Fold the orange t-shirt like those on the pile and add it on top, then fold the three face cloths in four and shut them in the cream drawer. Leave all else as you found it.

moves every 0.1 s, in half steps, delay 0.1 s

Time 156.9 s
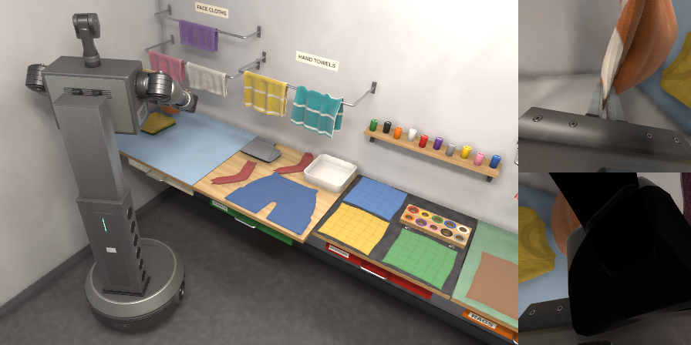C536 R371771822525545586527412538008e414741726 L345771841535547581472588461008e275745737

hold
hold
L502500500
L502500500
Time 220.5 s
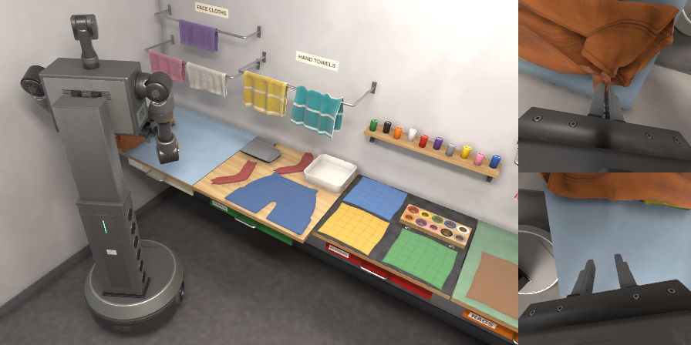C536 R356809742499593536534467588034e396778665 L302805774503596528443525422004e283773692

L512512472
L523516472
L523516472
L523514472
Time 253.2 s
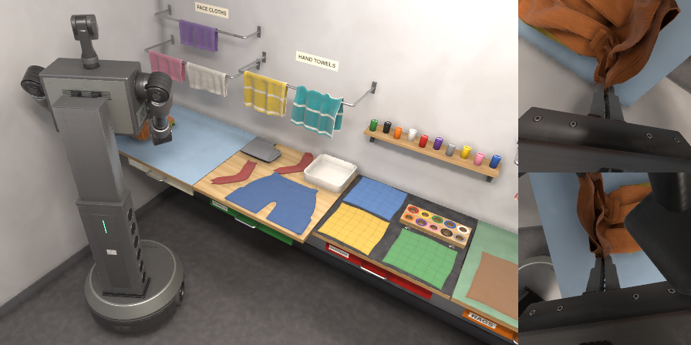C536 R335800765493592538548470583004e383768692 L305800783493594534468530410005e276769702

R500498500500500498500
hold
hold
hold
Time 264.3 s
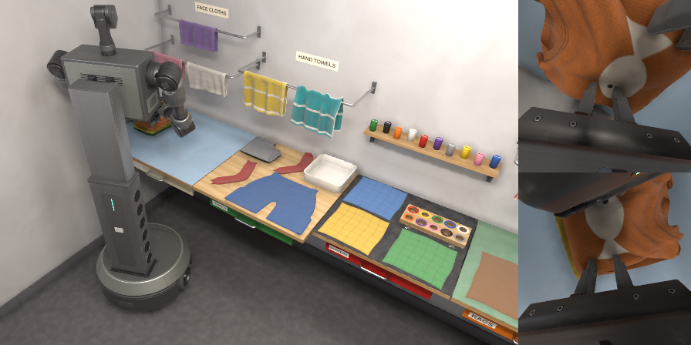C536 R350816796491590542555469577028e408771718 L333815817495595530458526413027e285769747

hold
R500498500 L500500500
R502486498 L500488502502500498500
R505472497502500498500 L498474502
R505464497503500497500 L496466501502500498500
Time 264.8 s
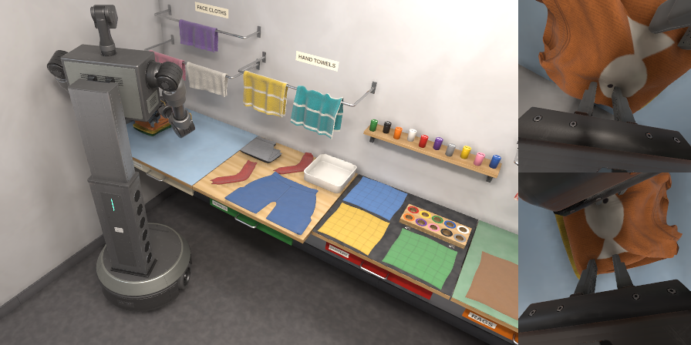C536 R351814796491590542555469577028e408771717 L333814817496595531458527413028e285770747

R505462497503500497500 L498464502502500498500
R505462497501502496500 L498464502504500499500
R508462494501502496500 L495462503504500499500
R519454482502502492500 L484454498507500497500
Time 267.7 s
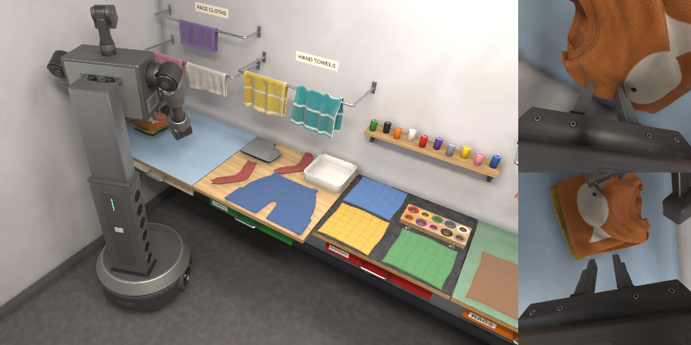C536 R356798791500590544554463575028e405773714 L334812827498595530458527413036e287765754

L500516500
hold
L500504500
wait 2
L500502500
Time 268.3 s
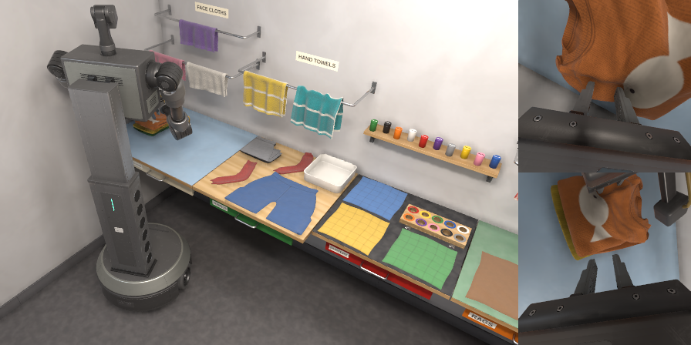C536 R356798791500590544554463575028e405773714 L335815827499596529458526413035e287765755

L498490500
L498478500502500500500
L498468500504500501500
L498466500504500499500
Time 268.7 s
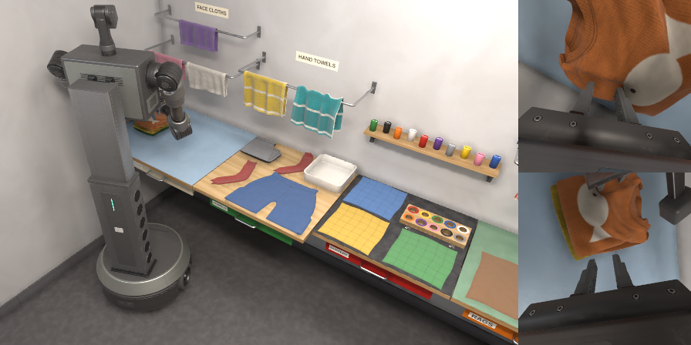C536 R356798791500590544554463575028e405773714 L335813827498595530458526413036e287765754

L498464500504498499500
L497466495504498501500
L488466481506500501500
L478466462506500499500
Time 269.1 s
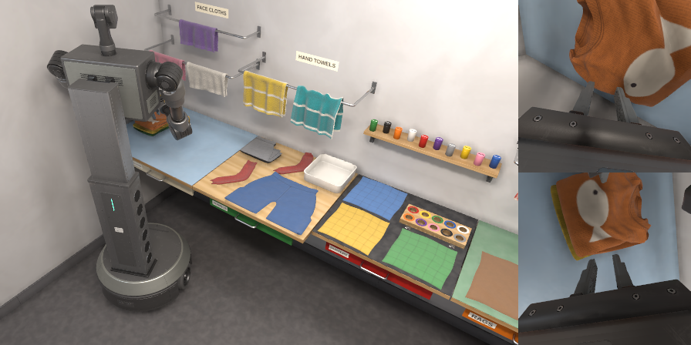C536 R356798791500590544554463575028e405773714 L334805826498595533459529414036e289766752

L472466453509498498500
L474468453508498500500
L482480471
L492492488
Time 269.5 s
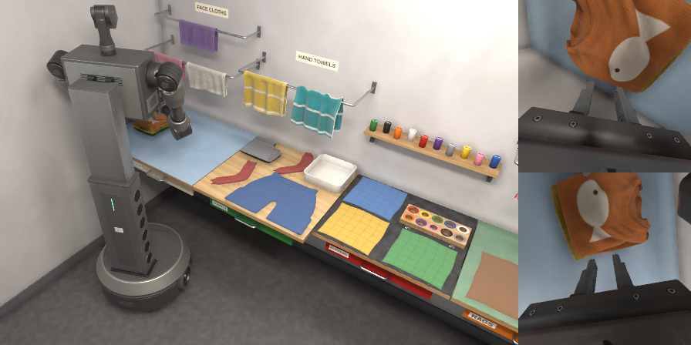C536 R356798790500590544554463575028e405773714 L329799817499593538460534415036e289772742

hold
hold
hold
hold
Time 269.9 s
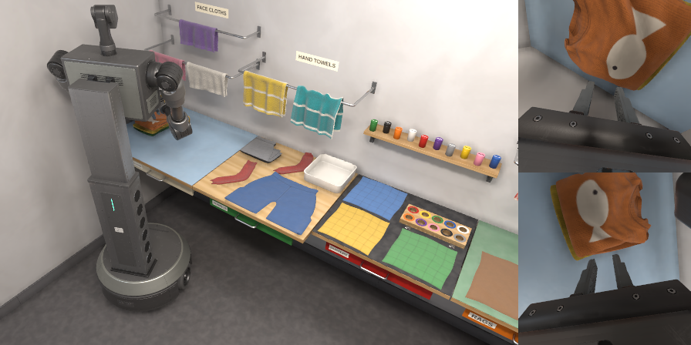C536 R356798791500590544554463575028e405773714 L329798817498593538459534415036e290772740

hold
B495500494
B485500484
B473501471
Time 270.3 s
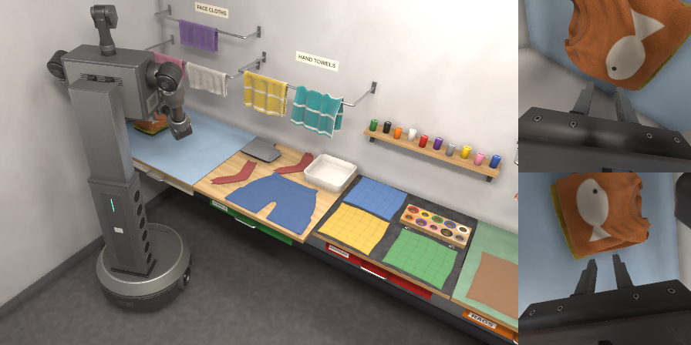C536 R357799790501590544555463575028e405773713 L330799816499593537459534415036e290772740

L502494492 B463501459
R502494490 B454502449
B446503441
L500500500 B438504432
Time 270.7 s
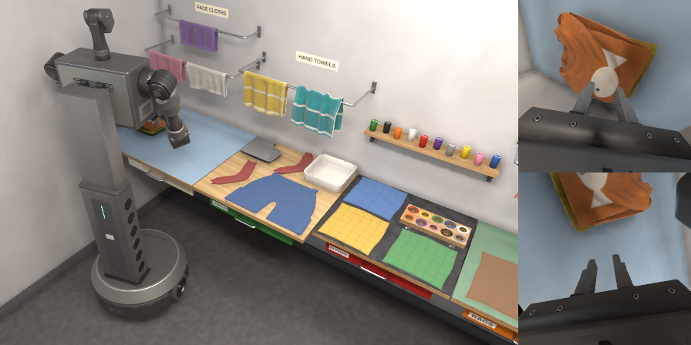C536 R367798771506590544563463568028e405773692 L343798800503593537449534421036e294772731

L500500498 B433504429
R499498496 L499498496500502498500 B431505427
L498498498 B429505424
B430505425
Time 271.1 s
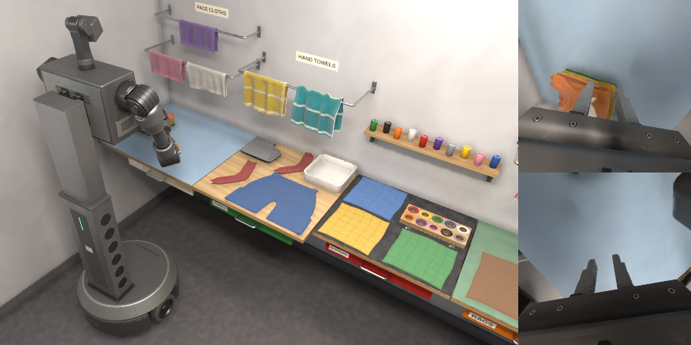C536 R379798736515590542576463553028e400773652 L361798769512593536433534434036e298772713

B431505428
B436504432
B442504439
B449503446
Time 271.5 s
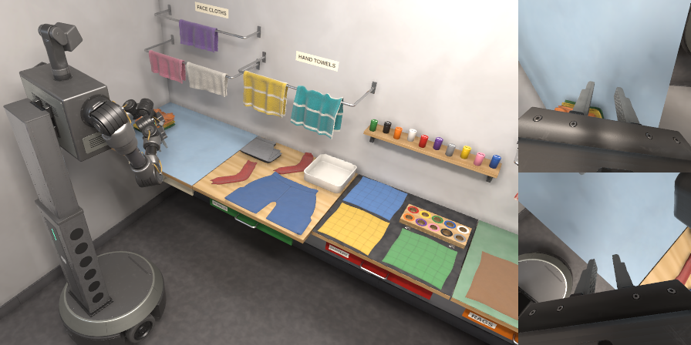C536 R382798700523590538585463536028e385773613 L372798736519593533421534449036e299772694

R501502504 L501502504 B457502455
L499502504 B468502467
R501502506 B477501476
L501502504 B489501488
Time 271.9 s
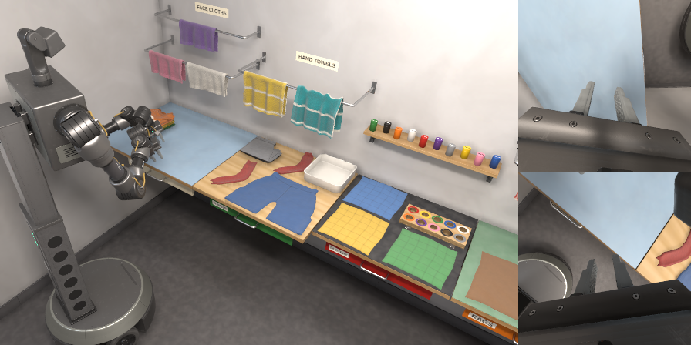C536 R380798678528590535589462525028e371773589 L375798715523592530415534460036e296772681

R501502504 L501504506500498500500
hold
hold
L500498498
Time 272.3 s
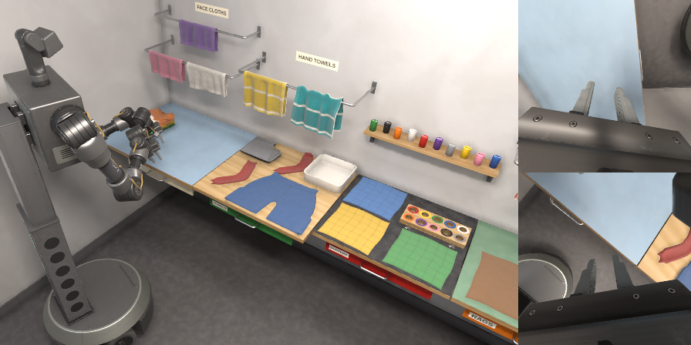C536 R379798677528590534589463525028e369773586 L374799715523593530415534459036e295772680

hold
hold
hold
hold
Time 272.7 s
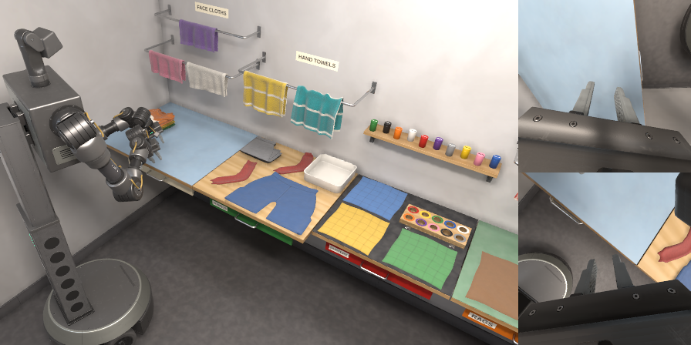C536 R379798677528590534589463524028e369773586 L375798714523592530415534460036e296772680

B500500499
B501500495
B503500488
B506500478
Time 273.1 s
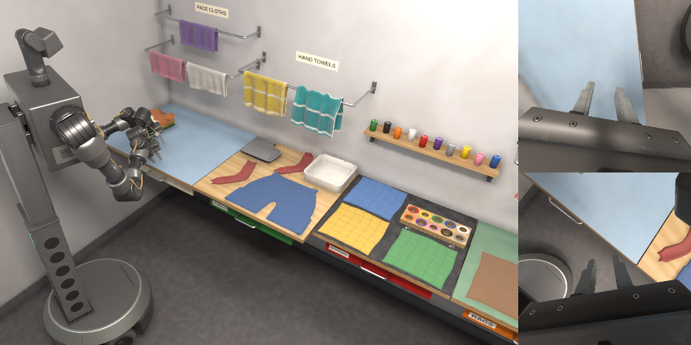C536 R380798676529590534590462524028e369773586 L376798714524592530415534460036e296772680

B509500469
L504502499 B511500460
R502500498 B512499452
B514499445
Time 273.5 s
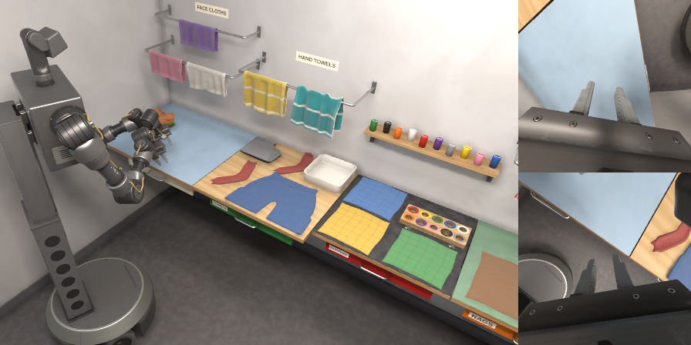C536 R390798670531590531591463516028e370773582 L389798708526593528412534468036e305772681

L500498498 B516499439
R500500498 B518499433
B519499428
L500500498 B521498422
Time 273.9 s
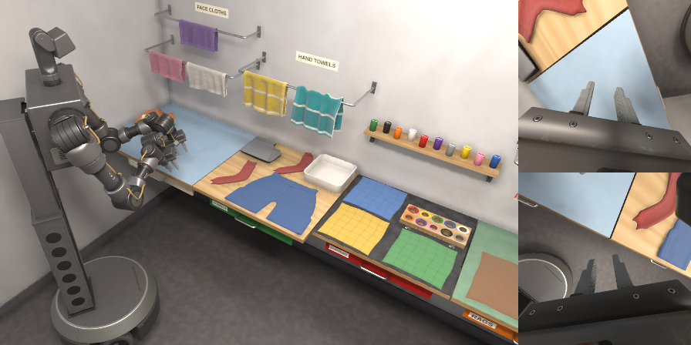C536 R406798656536590525593463500028e372773573 L412798693530592523408534484036e324772681

R500500498 B522498417
B523498413
L500500498 B524498412
B524498410
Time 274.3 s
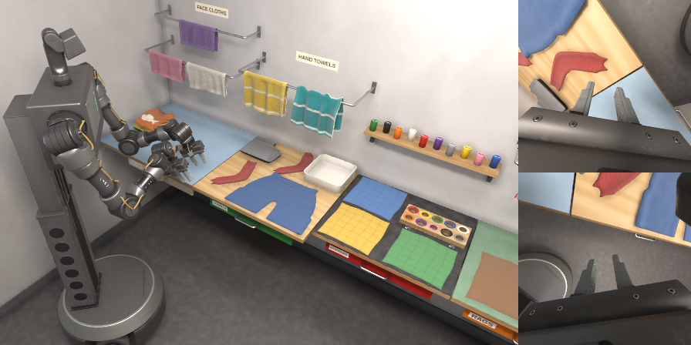C536 R424798633541590516590463478028e371773560 L438798668535593515406534505036e349772677

B524498408
R500500498 B524498410
B524497411
B524498413
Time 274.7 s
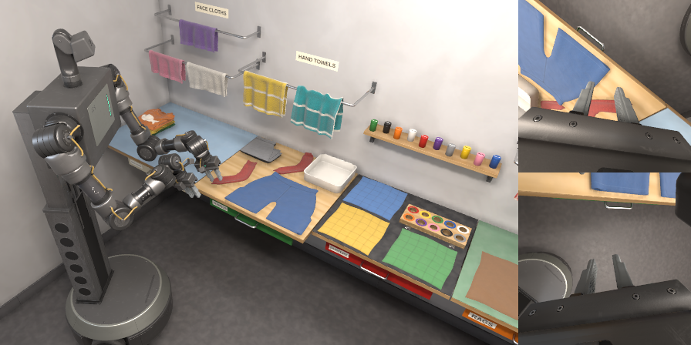C536 R437798603544590506582463456028e368773547 L460798634537593506411534529036e375772665

B523498415
B522498420
B520498423
B519498429
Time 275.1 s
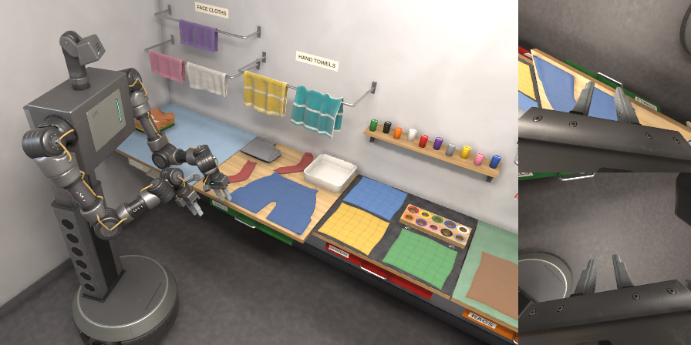C536 R442798574544590495569463438028e361773535 L471798598538593497420534549036e397772648

B518498435
R500498502 B517498441
B515498448
B512499456
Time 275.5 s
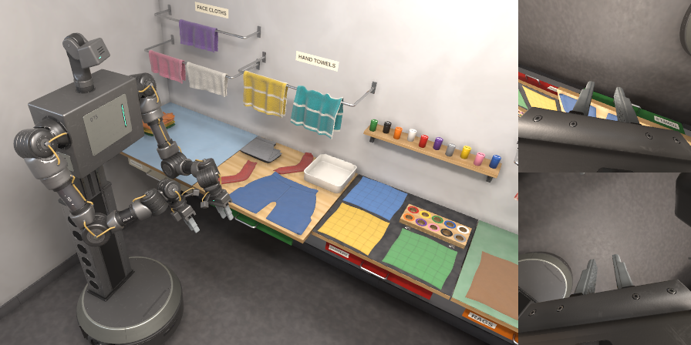C536 R441798551542590487557463427028e354773527 L474798569537593490430534563036e411772631

R500500502 L500498502 B510499464
L499498504 B508499472
B506499479
B503499488
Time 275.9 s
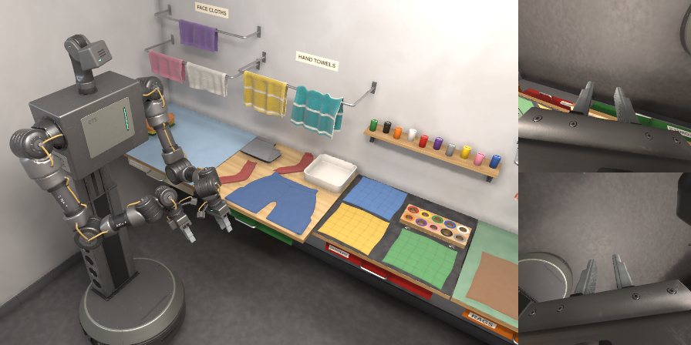C536 R439798538541590483549463421028e350773523 L474798554536593487437534570036e418772620

R502500502 L502500502
hold
hold
hold
